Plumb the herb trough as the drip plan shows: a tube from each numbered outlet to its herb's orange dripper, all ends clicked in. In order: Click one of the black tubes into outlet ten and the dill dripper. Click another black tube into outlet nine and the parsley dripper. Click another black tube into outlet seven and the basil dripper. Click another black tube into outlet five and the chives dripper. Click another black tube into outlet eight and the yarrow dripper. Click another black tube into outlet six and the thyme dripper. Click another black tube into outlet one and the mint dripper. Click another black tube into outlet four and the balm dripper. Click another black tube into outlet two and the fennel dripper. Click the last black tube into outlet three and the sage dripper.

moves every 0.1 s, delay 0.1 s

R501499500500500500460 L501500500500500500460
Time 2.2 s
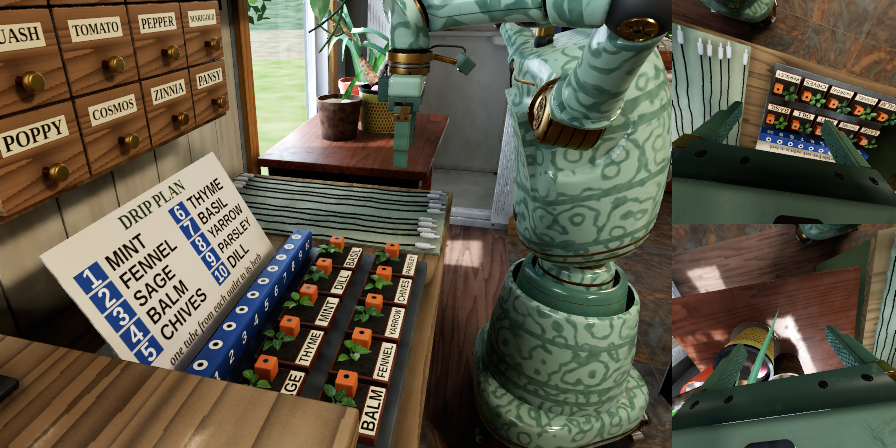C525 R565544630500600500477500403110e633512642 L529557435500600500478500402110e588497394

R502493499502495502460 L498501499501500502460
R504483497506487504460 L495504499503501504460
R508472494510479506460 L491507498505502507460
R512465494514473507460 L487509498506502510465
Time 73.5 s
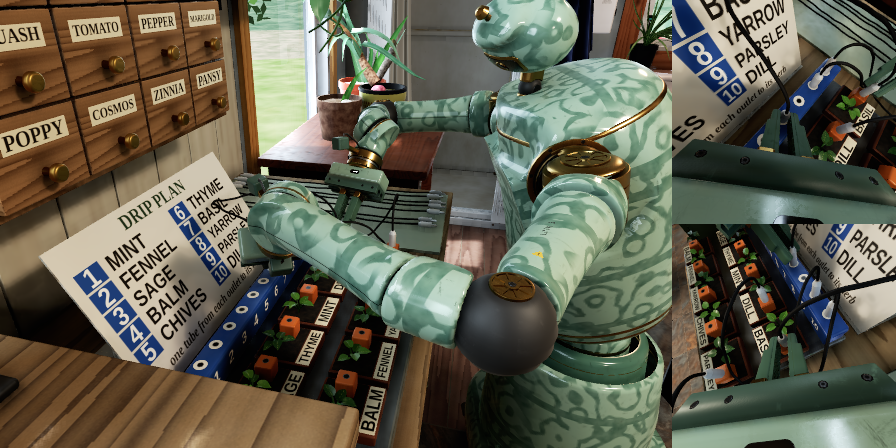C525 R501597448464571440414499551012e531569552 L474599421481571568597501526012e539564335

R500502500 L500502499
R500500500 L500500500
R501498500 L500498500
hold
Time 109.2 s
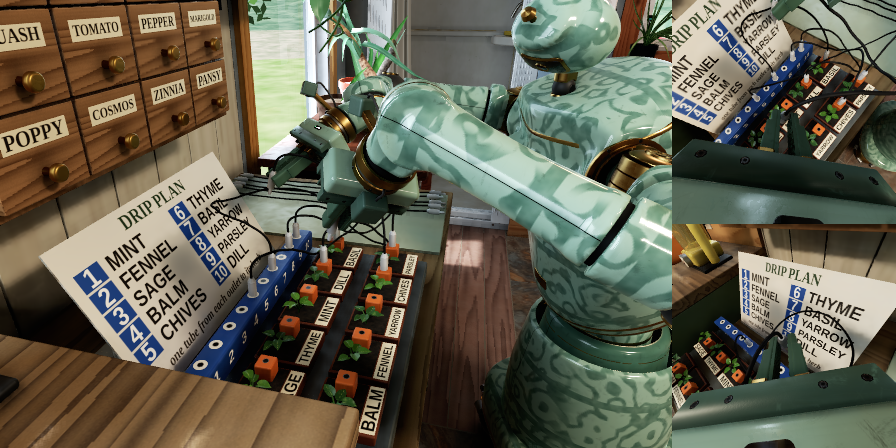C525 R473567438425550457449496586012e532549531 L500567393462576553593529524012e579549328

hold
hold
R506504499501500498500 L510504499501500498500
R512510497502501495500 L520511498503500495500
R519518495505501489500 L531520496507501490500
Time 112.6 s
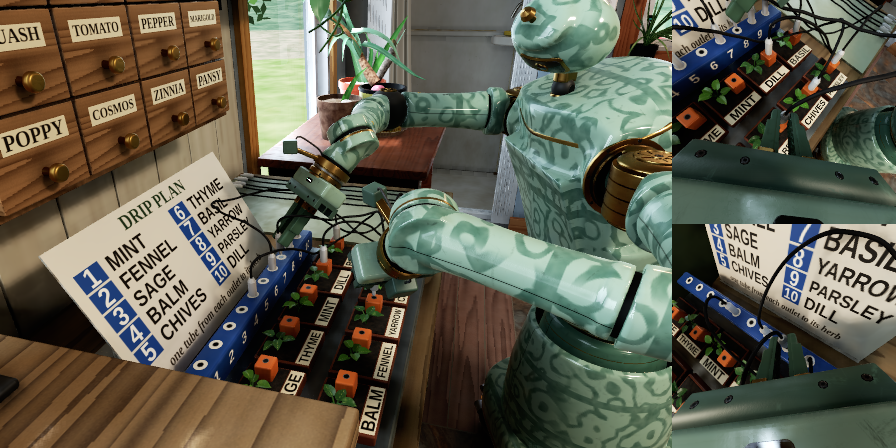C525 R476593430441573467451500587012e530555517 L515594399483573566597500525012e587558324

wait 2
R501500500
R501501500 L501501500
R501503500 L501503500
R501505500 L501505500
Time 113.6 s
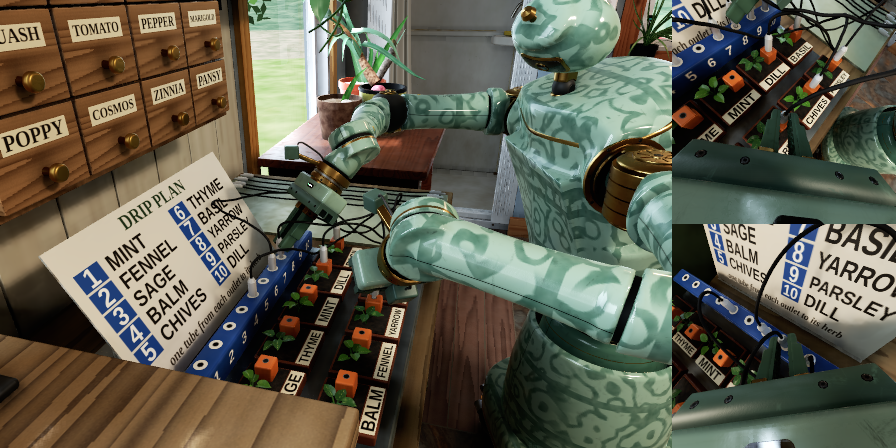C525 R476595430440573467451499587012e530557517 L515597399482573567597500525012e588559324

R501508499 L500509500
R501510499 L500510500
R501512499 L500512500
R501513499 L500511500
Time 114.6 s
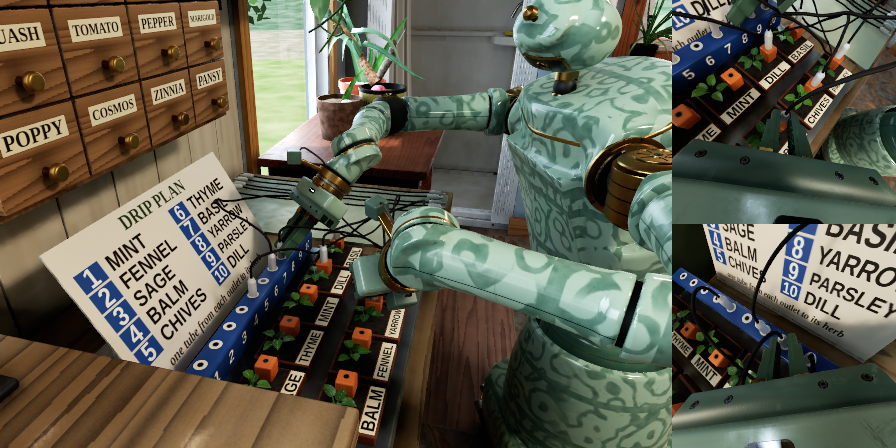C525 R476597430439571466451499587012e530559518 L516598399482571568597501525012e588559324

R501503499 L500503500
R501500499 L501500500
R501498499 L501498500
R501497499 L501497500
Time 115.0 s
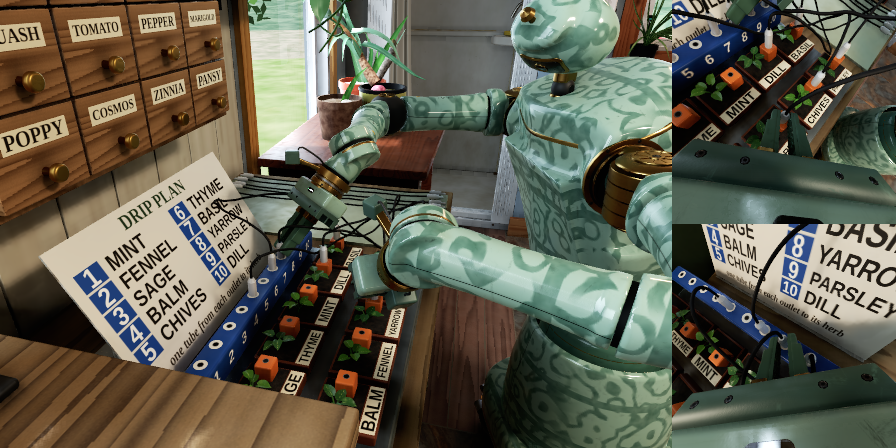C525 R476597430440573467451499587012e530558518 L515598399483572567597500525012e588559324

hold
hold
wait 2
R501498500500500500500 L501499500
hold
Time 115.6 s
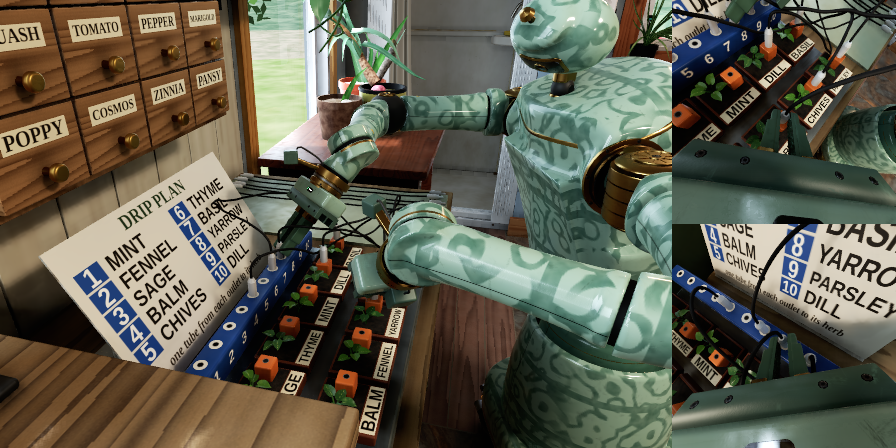C525 R476597430441574467451499587012e530557517 L515598399483573566597500525012e587559324

L501499500500500500500
hold
R501499500
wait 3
R501499500500500500510 L501499500500500500510
R501499500500500500509 L501499500500500500509
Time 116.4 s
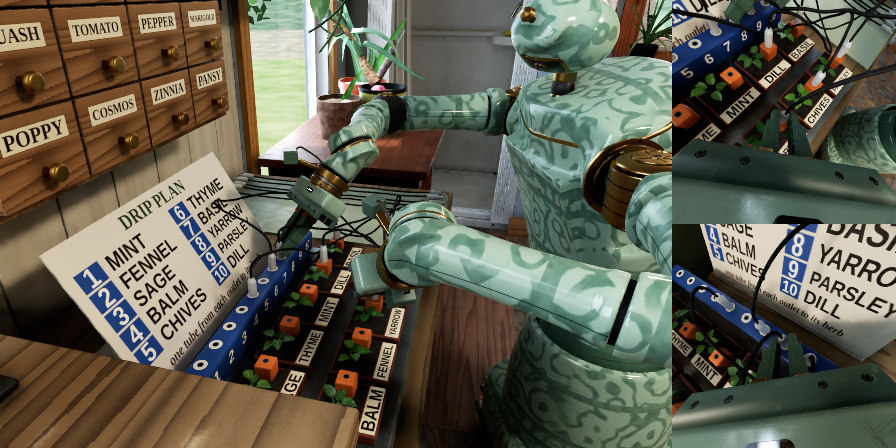C525 R476597430441574468451499587012e530557517 L515598399483573566597500525016e587559324

hold
R500500501
R501497501 L501497500
R504487502499499501500 L502487496
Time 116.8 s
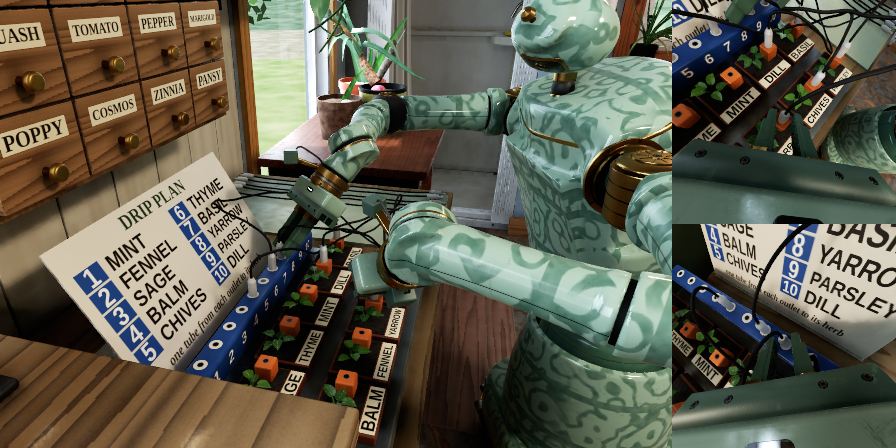C525 R476597430441574468451499587021e530557517 L516598399483573566597500525021e587559324

R509475504 L503475492
R513462508501498501500 L505462488
R515455510505496501500 L506455488499499499500
R516455512510491502500 L506456493497498497500
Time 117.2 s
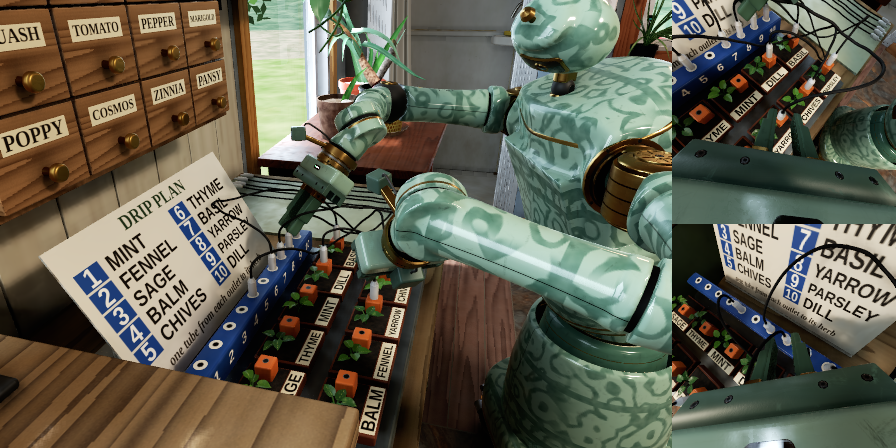C525 R481582433441573467448497585021e531548521 L517584394483574565597499526021e590556324

R514462512512488503500 L504463499497497496500
R511474511511489502500 L502474505497498496500
R508485508508492501500 L501485507498498497500
R504493505 L501493506
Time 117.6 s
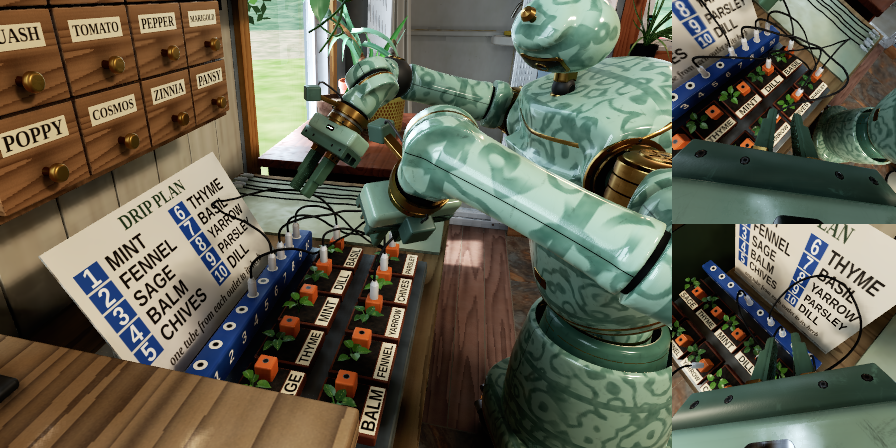C525 R486571437443576469437484576021e533539524 L518572395484577562596496529021e587554325

hold
hold
hold
B501499498
B504497494
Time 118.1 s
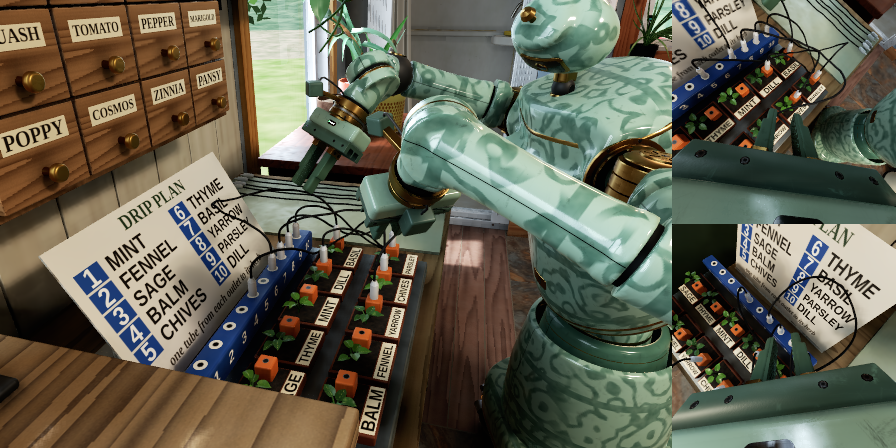C525 R486570438444577470436483575021e533537524 L518571396484577562595495530021e585553325

B507495487
B510493481
B513491476
B515489473
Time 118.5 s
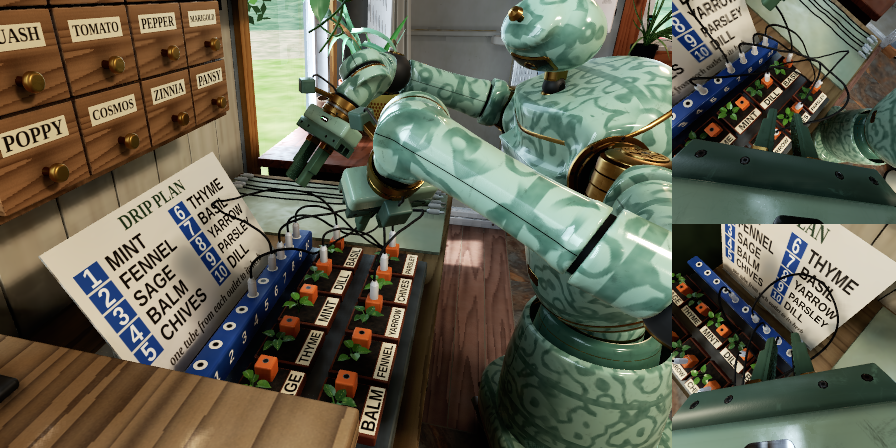C525 R482570447442577472439482577021e533537530 L512572404487577562596496526021e578553329

B516488471
B516489471
B515489472
B514490475
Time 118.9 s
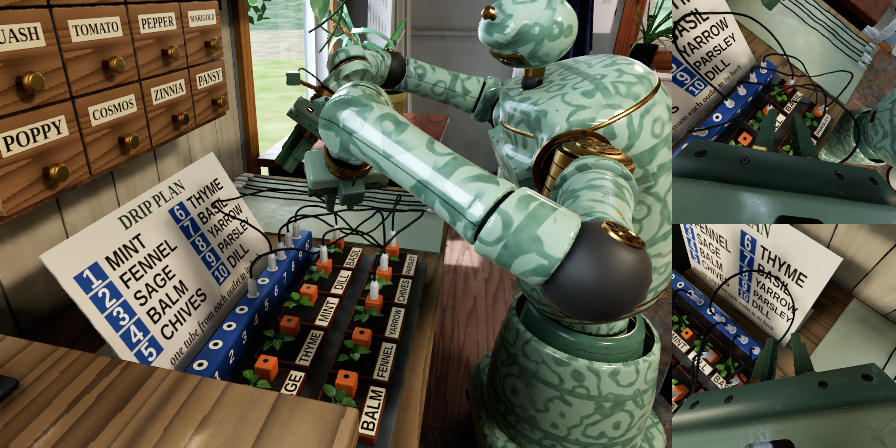C525 R475570466440577477446483582021e533537544 L501572421492577563598495518021e561553341

B511492479
B508494485
B505497492
hold
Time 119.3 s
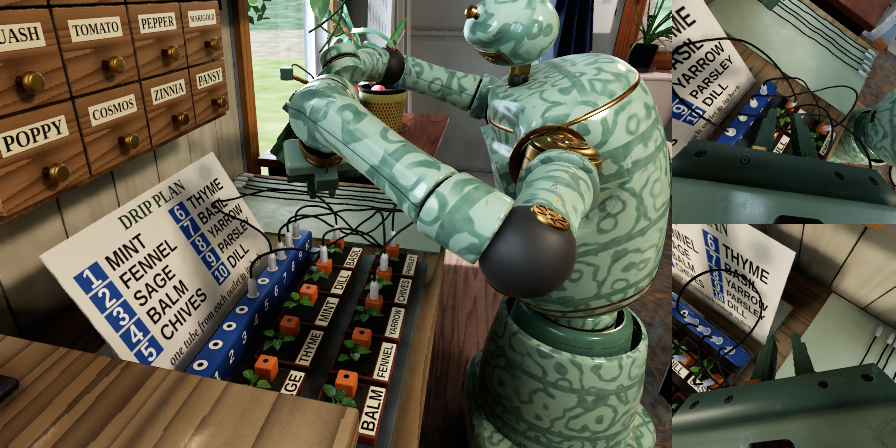C525 R471570480439577480451483585021e533537556 L494571432496577563599495512021e548553350

hold
hold
hold
hold
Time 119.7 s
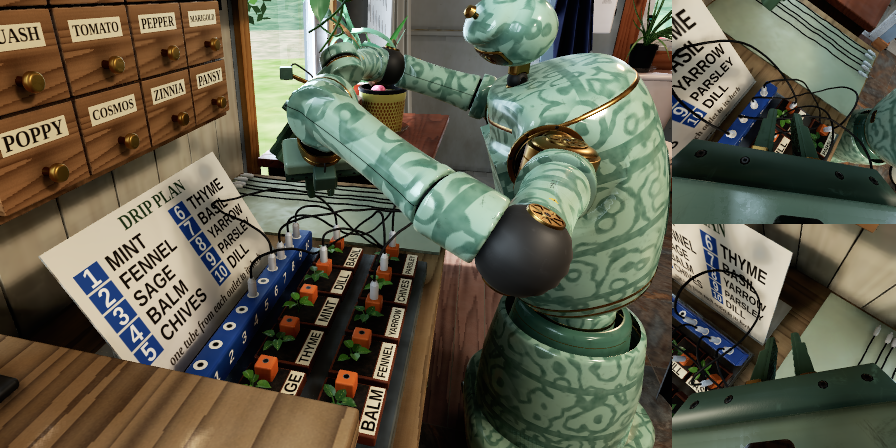C525 R471570479439577480451483585021e533537556 L494571432496577563599496512021e548553351

hold
R501500503502498500500 L509498510499499499500
R501502507504496500500 L518497521498499499500
R501503513506494501500 L527496532496498497500
R500505517509491501500 L534496540495496495500
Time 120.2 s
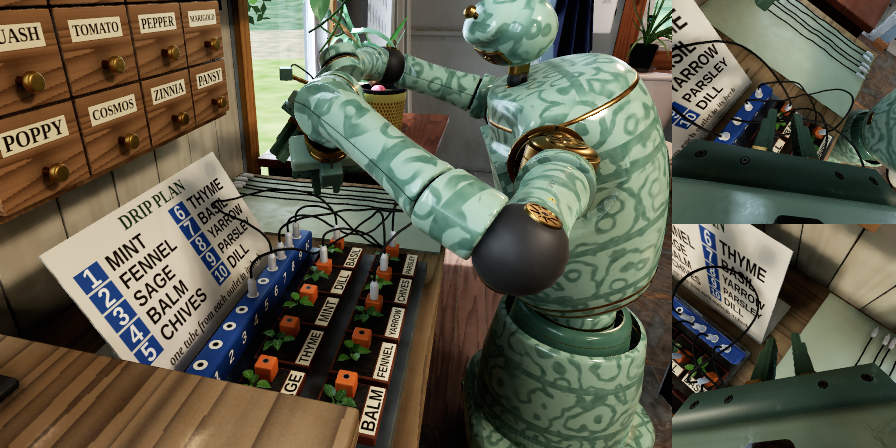C525 R471571481440578481448480583021e533537557 L498571436496578562599495513021e547553351

R498506520512488501500 L539497546493495494500
R496507522515486501500 L540498547492494493500
R493508525518483501500 L540499548490492491500e461477537
R491508528520481501500 L540502547488491489500e459472548
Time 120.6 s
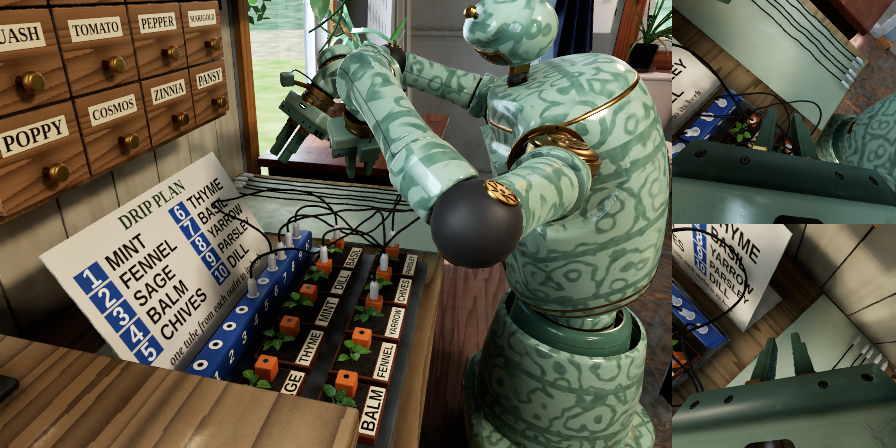C525 R470573489442580485436467569021e535536561 L513570454498584554597489521021e536548359

R488509530523479502500 L540504546487490488500
R486510531525477502500 L538506544486490487500
R485510530525476501500 L534507540486489486500
R484510530525476501500 L531509537485489486500
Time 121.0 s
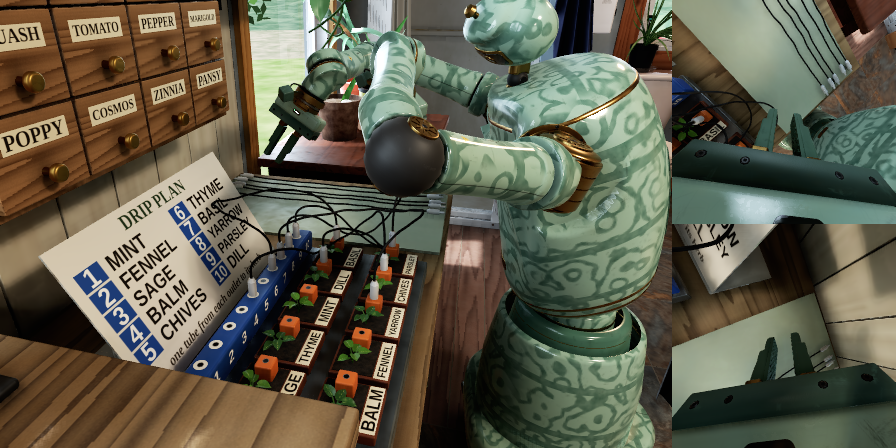C525 R464578503444583495419447526021e537533564 L532572476507594534589479540021e517535390

R482510529526475502500 L528510533485489486500
R481510528526475502500 L525511529485489487500
R481510527526476502500 L523512526485488487500
R481511526525476502500 L521514524484488486500
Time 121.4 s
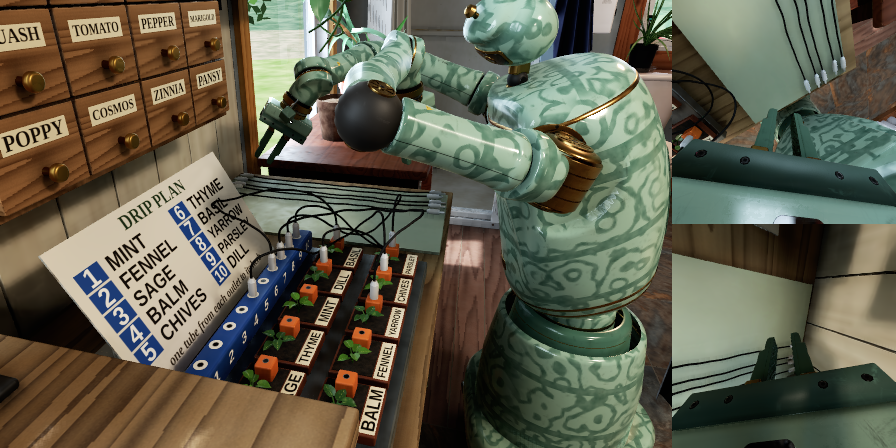C525 R458582514444583505418445482021e537532564 L542576488519597516578475558021e512532409

R480511526525475502500 L519515523484488486500
R479512526526475502500 L518516521484488486500
R478512525526476502500 L516517519484488486500
R477513524525476502500 L515520517484488485500
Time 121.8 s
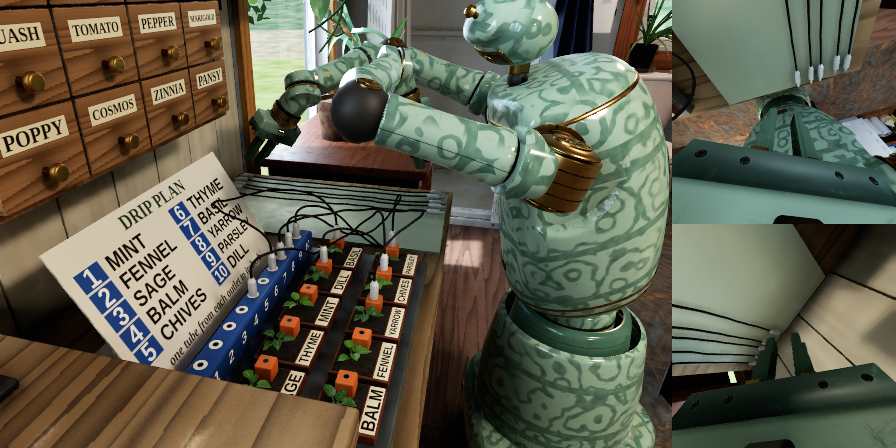C525 R448588527438577515437463432021e536534563 L552584498539592496558479578021e511538432

R476515524525476502500 L513523516483487485500
R475517524524477502500 L512526515482486485500
R476519521519481502500 L510528512483487485500
R477519518513487502500 L508528508485488486500
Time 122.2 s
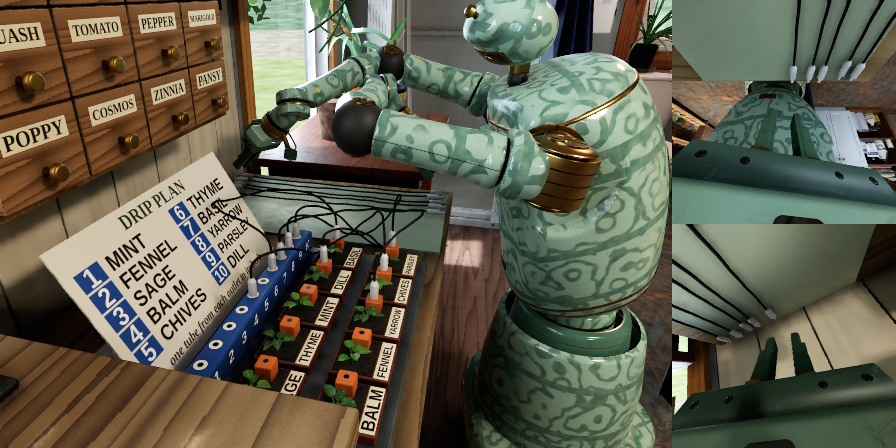C525 R439594536433571519462488408021e535538563 L556593504557581484541489591021e511547441

R483516512507494501500 L506523505490492491500
R490511506 L504517502495496496500
R496505502 L502510500499498499500
R498502501 L501505500500499500500
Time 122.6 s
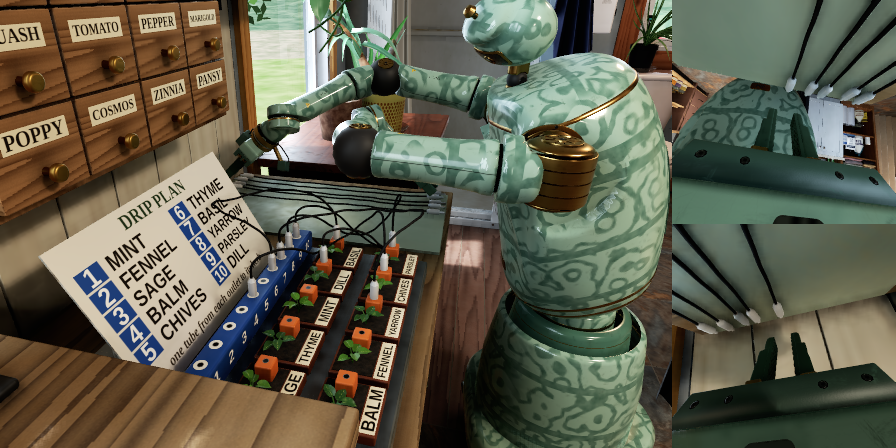C525 R431601542430568520474501404021e533545561 L559603506570568479528500596021e512557445

hold
hold
hold
R501503499 L500504500
R502508499 L499509500
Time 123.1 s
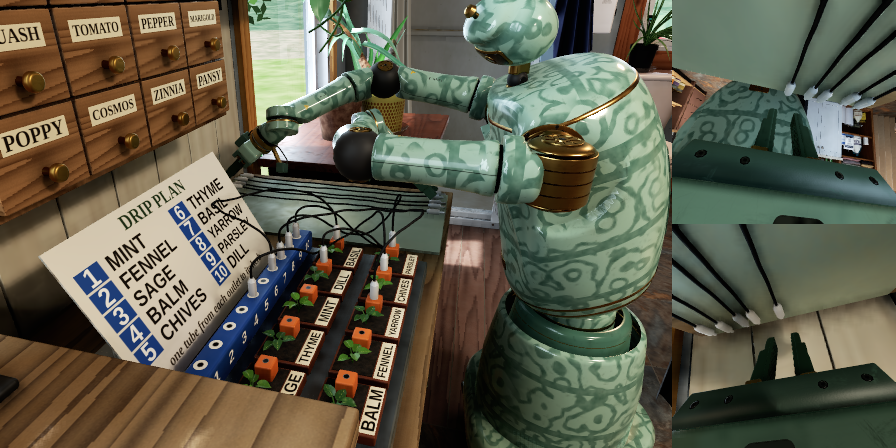C525 R430602542430568520473500404021e533546560 L559604506570568480527500596021e512558445

R502515499 L499514501500499500500
R502518499 L499517501
R502518499 L500518500
R501515499 L501516500
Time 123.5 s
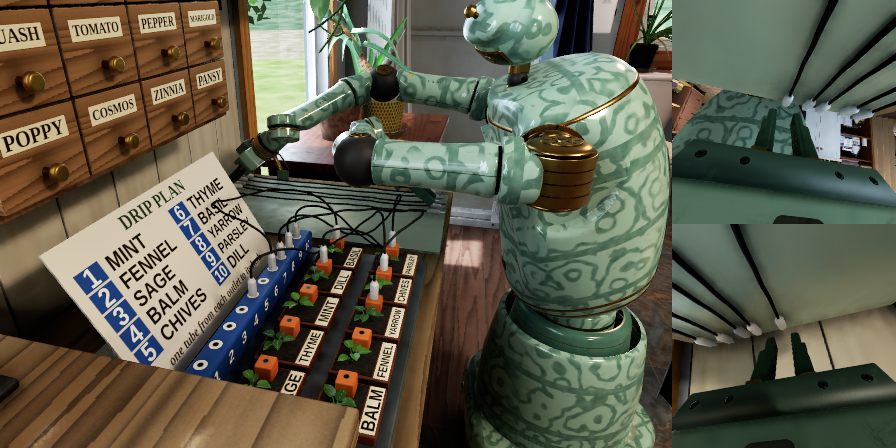C525 R431609542430568520473500404021e532550560 L559611507570568481527500596021e512563445

R501512500 L501512500
R501508500 L500508500
R501503500 L500504500
hold
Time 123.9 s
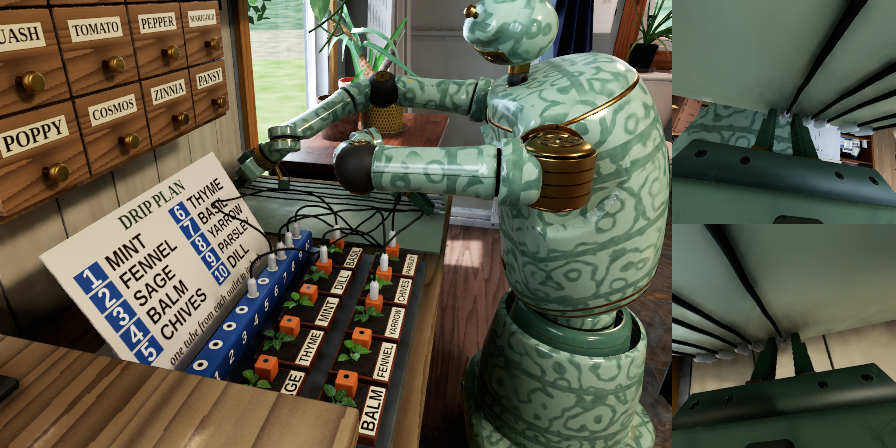C525 R431613542430568520473500404021e532552560 L559615507570568480527500596021e512565446

hold
hold
R500500500500500500479 L500501500500500500479
hold
L501500500
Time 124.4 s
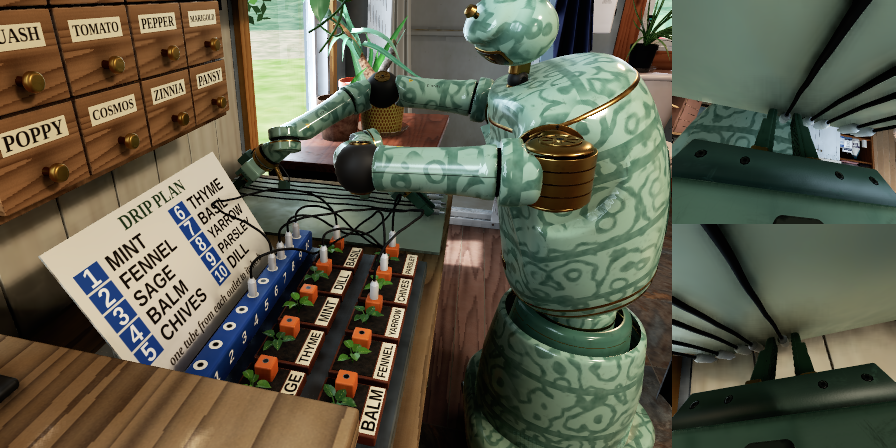C525 R431613542429568520473500404012e532552560 L559615507571568480527500596012e512565446

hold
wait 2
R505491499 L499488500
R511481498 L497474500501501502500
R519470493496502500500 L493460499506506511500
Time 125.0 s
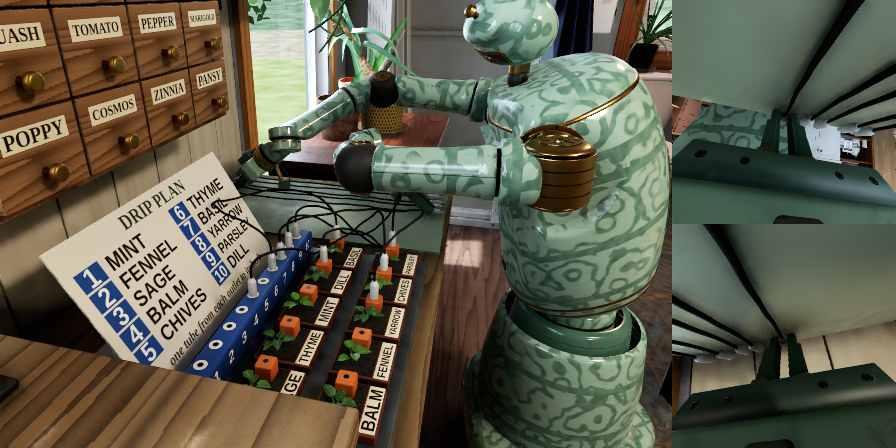C525 R431613542430568520473500404011e532551560 L558614507571568480527500596012e512564446

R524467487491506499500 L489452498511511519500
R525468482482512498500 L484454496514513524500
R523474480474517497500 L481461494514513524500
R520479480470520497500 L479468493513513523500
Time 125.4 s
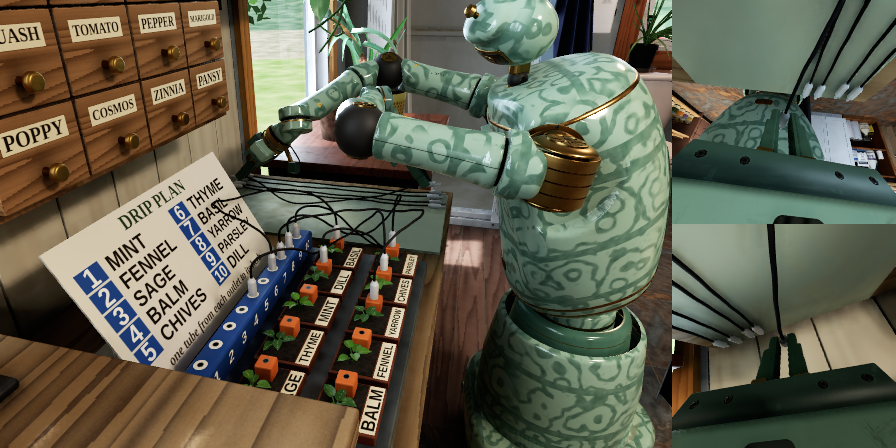C525 R440600537431571516465487407011e536540566 L553596506550585484540494592013e512545443

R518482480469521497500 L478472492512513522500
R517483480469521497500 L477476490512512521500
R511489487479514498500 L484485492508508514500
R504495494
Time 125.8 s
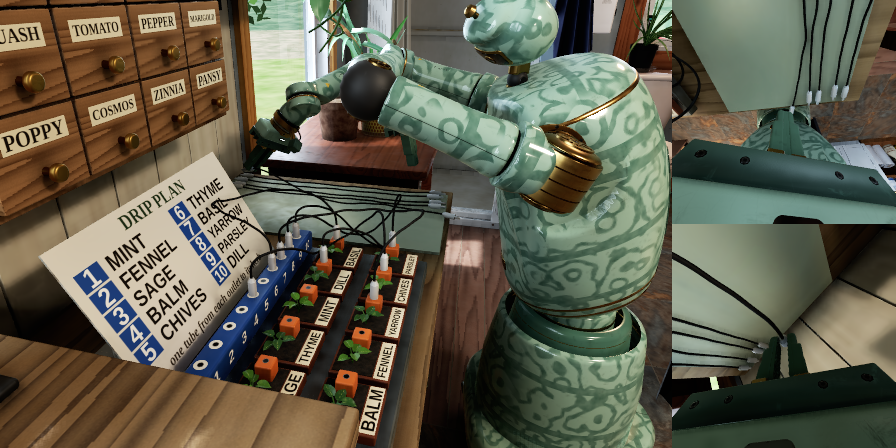C525 R449592527437577502438451439011e539539572 L542583502516599497560493580000e515527433

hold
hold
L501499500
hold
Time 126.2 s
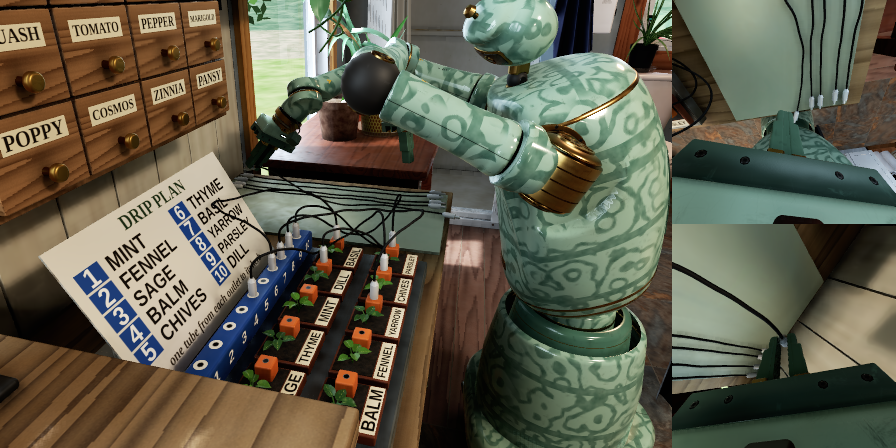C525 R449591527437578500437449442011e539539572 L542582502514599497561494579000e515527433

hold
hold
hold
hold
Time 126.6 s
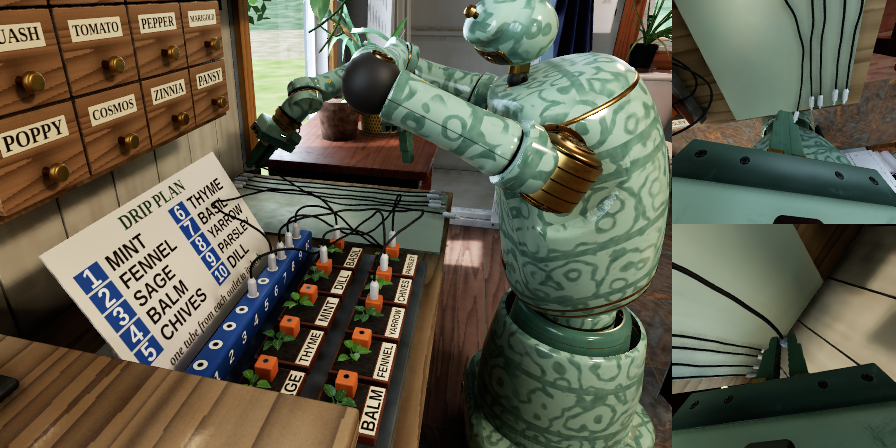C525 R449591527437578500437449442011e539539572 L542582502514599497560494579000e515526433

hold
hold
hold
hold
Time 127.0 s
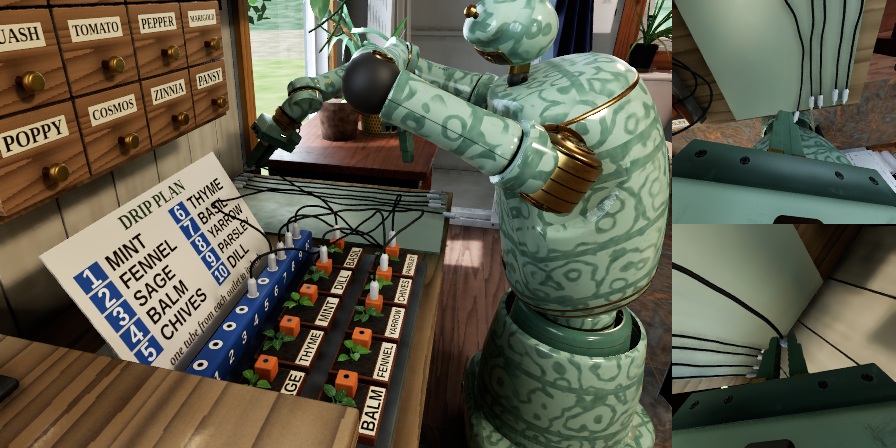C525 R449591527437578500437449442011e539539572 L542582502514599497560494579000e515526433

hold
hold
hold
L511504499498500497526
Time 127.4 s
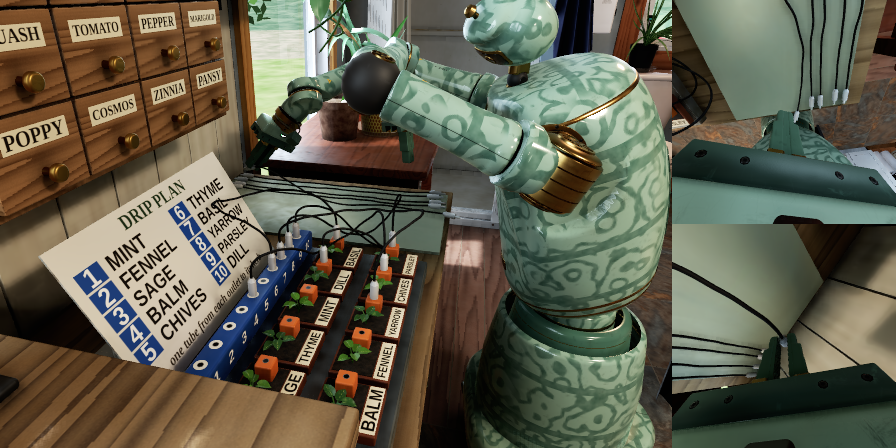C525 R449591527437578500437449442011e539539572 L542582502514599497560494579000e515526433

L523511499495499493500
L534518500489498486500
L539522500484497480500
L538523500481497476500
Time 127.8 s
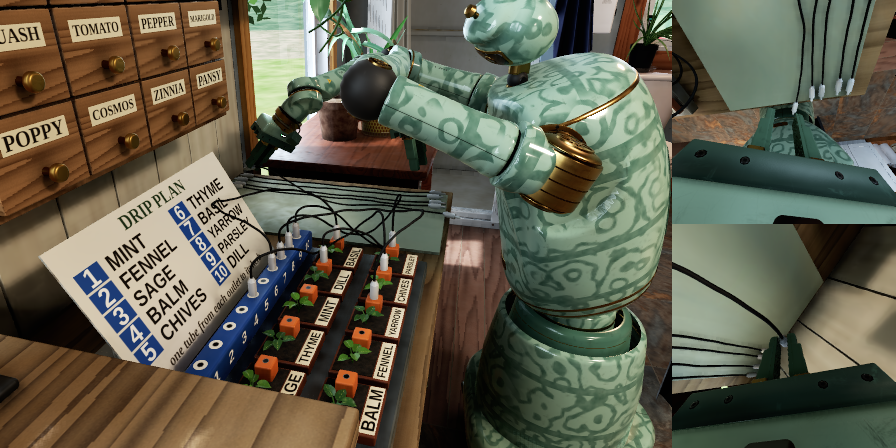C525 R449591527437578500437449442011e539539572 L552588502528595487558494581026e514534441

L533523500480497474500
L526523500482497477500
L520523500486497482500
L513520500492498490500
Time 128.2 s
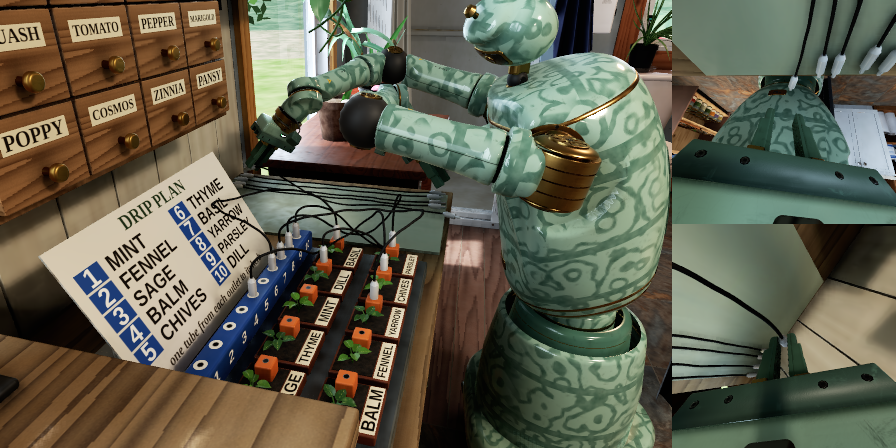C525 R449591527437578500437449442011e539539572 L565598502558574465553499585026e515550452

L506516500
L502509500
L501504500
hold
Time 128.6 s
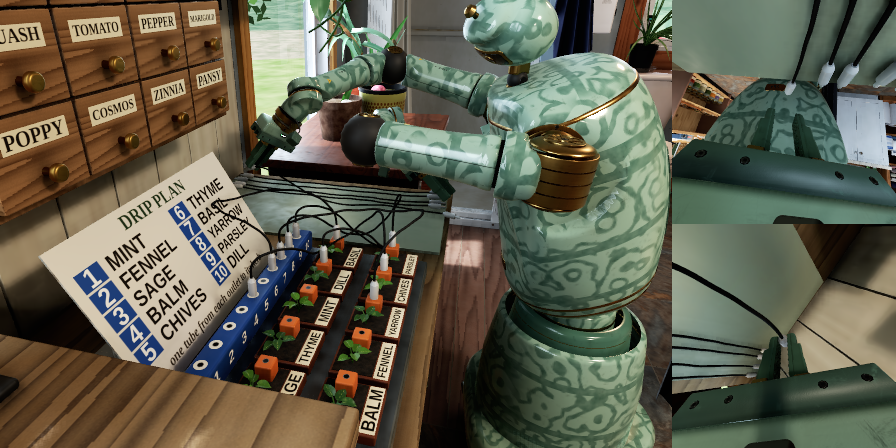C525 R449591527437578500437449442011e539539572 L567604502562568462552500586026e515554453

hold
hold
L501503499501500501500
L502509499502500502500
L502515500502500504500
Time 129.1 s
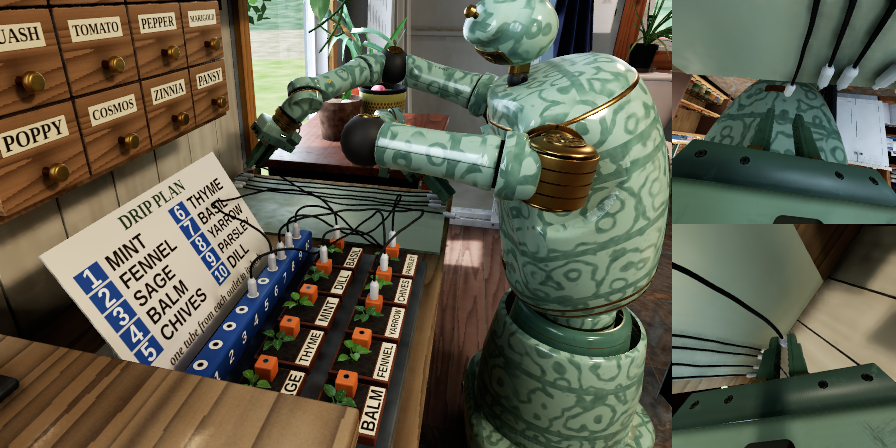C525 R449591527437578500437449442011e539539572 L567605502562569462552500586026e515555453

L501518500503500505500
L501517500502501504500
L501515500
L501512500
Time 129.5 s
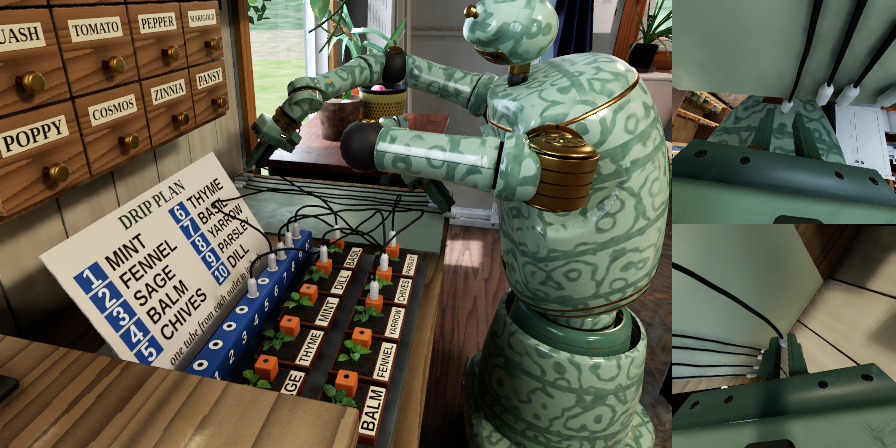C525 R449591527437578500437449442011e539539572 L568612501558573464553500585026e515557453

L501508500
hold
hold
hold
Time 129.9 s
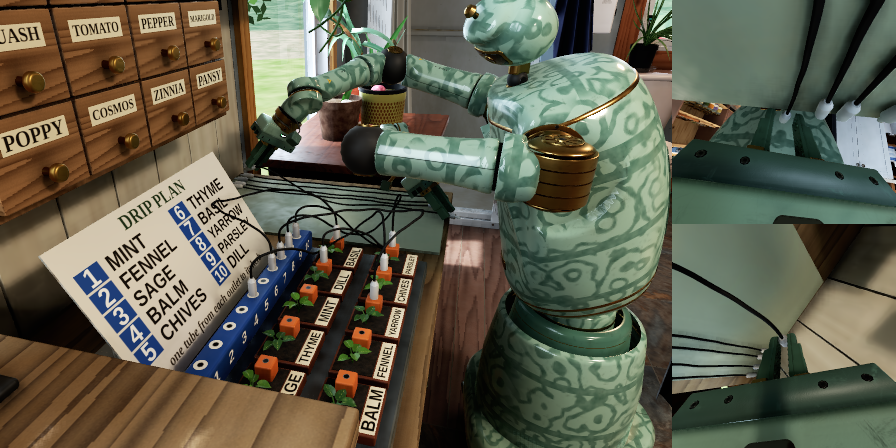C525 R449591527437578500437449442011e539539572 L568615501558573464553500585026e515559453

L500500500500500500474
hold
hold
hold
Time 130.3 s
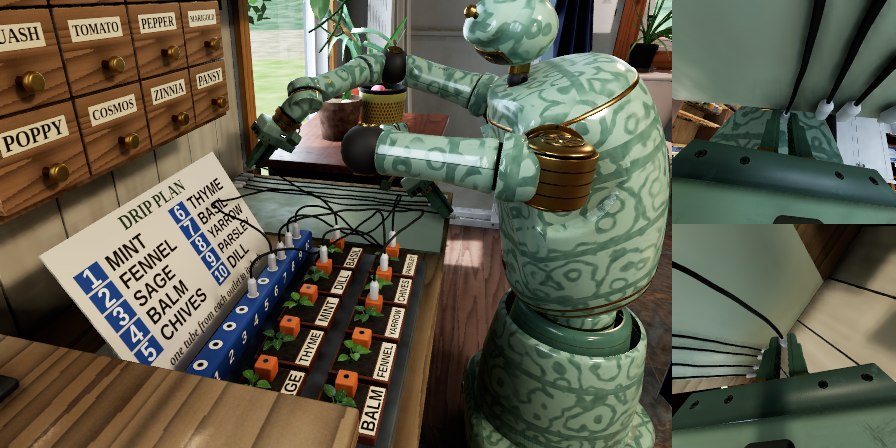C525 R449591527437578500437449442011e539539572 L568615501558573464553500585012e515559453

hold
hold
L501500500501500500510
hold
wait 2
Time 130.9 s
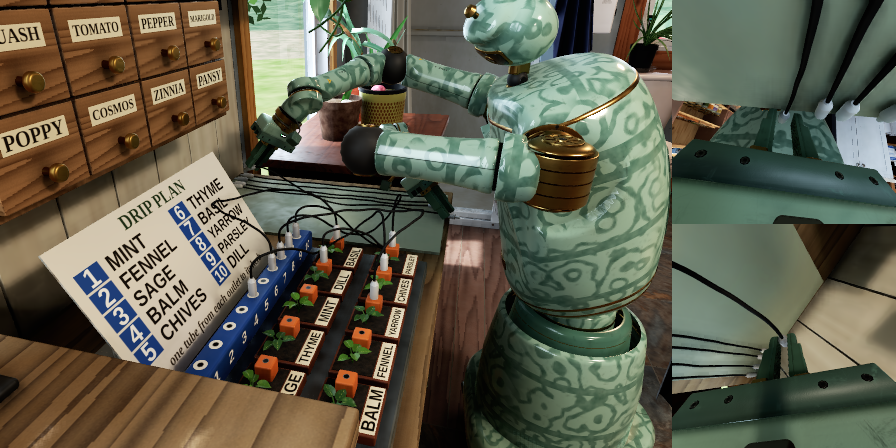C525 R449591527437578500437449442011e539539572 L568615502558574464553500585022e515559453

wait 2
L502500499
L503500498
L504500498
L504500498
hold
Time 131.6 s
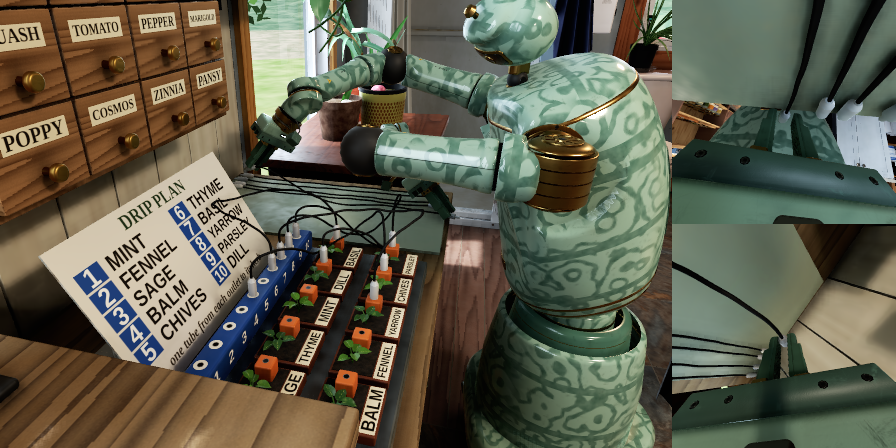C525 R449591527437578500437449442011e539539572 L569615501558574464553500585022e515559453

hold
hold
L501500500500500500478
hold
hold
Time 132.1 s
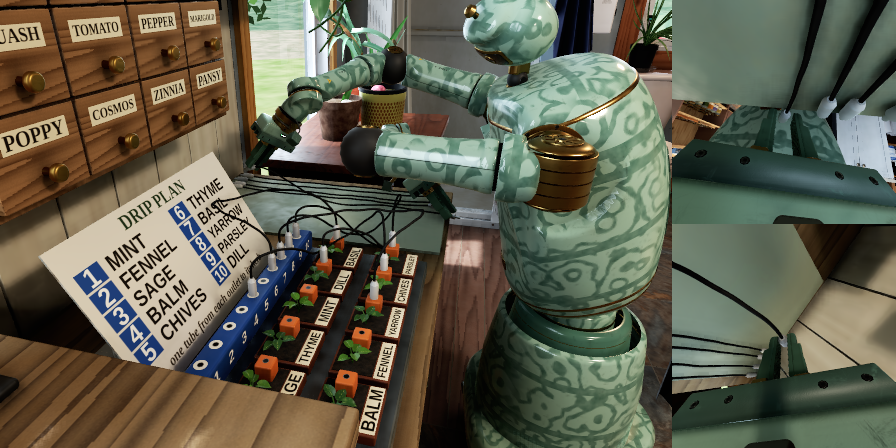C525 R449591527437578500437449442011e539539572 L569615501558574465553500585012e515559453

hold
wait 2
R501496496 L499487499
R501492491499501500500 L497472498
R501488485495504500500 L492457494
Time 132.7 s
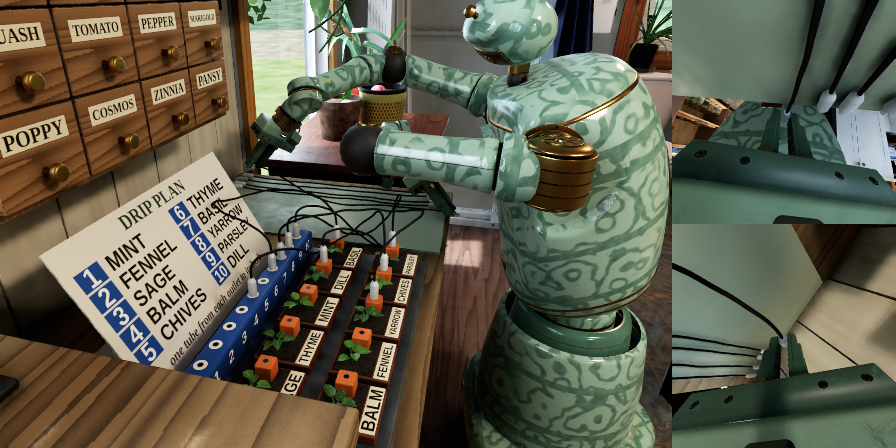C525 R449591526437578500437449442011e539539572 L569612501558574465553500585012e515558452

R500486481489508500500 L486447490500500501500
R499485478480514499500 L478445486501501503500
R499485478474518499500 L473448482503502507500
R499486481471520499500 L468456479508503515500
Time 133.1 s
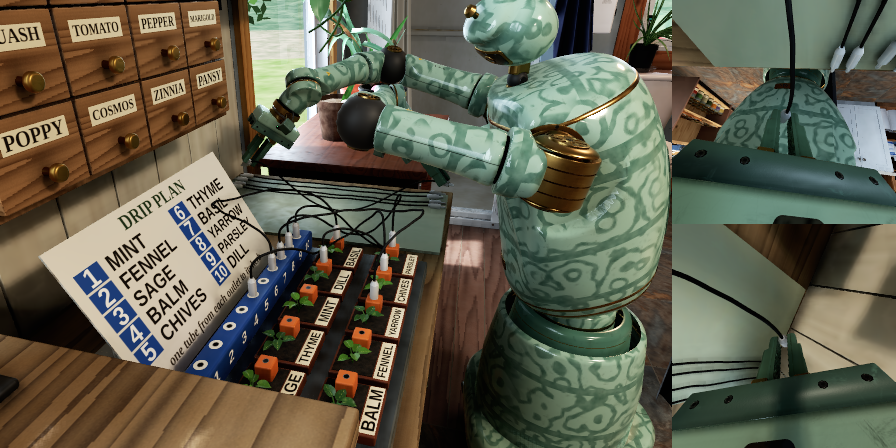C525 R448585517437577494429439464011e537538569 L561591497555576466553500585012e513544446

R500488483469521499500 L464462477512504523500
R500488483469521499500 L460469475514505529500
R500489484470521499500 L455473473516506532500
R501490484471521499500 L451478472517506534500
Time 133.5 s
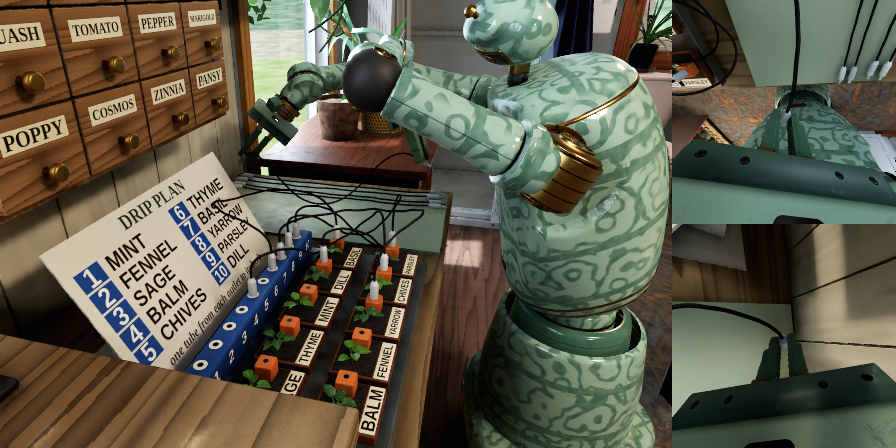C525 R448580510433572480425435516011e537543570 L545576487524595480557503582012e515525429

R501490485472520499500 L447482472517506534500
R502490487473519499500 L443485471517506533500
R502491488474519499500 L439488469516505533500
R503492488476517499500 L436492468515505531500
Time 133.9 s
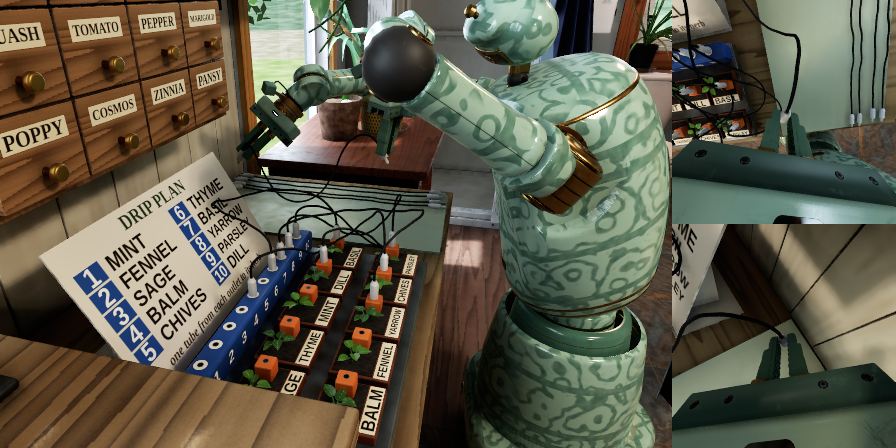C525 R448576504426562473439455565011e537550572 L518568474472595509562511578012e523517397

R503492490478515500500 L436494469514505529500
R503493492481513500500 L436498469513504526500
R504493492483512499500 L437500469512503523500
R505493493486510499500 L438503470510503519500
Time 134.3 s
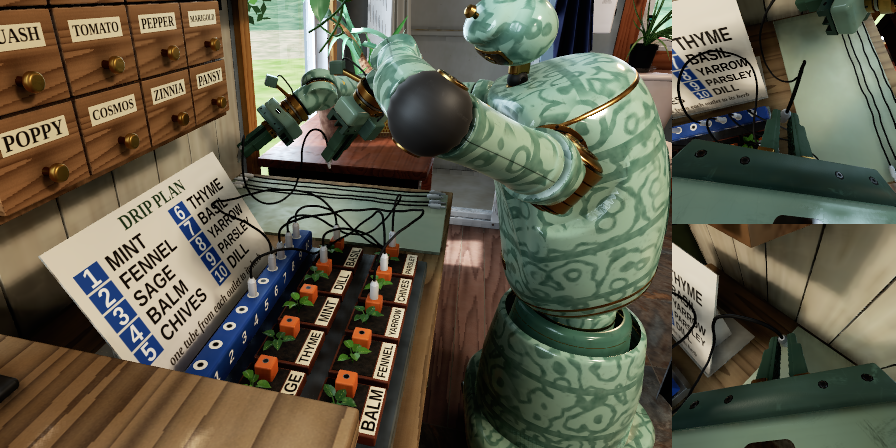C525 R449573500421554472452474584011e536554572 L494567463444578527562518576012e527525378

R505494494488509499500 L438504471508502517500
R504495496490507500500 L443506473507501514500e512528478
R504496497492506500500 L450506475506501511500
R504497498495504500500 L461505481504501508500
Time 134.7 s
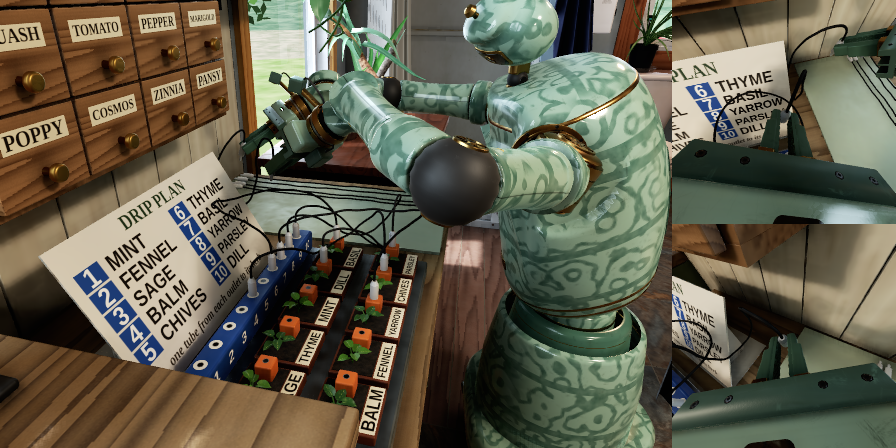C525 R451571498418550473464491593011e536558572 L467569451430560538560522577012e533542363

R503497498497502500500 L472505486502501505500
L485503492501500503500
hold
R501499500500500500500
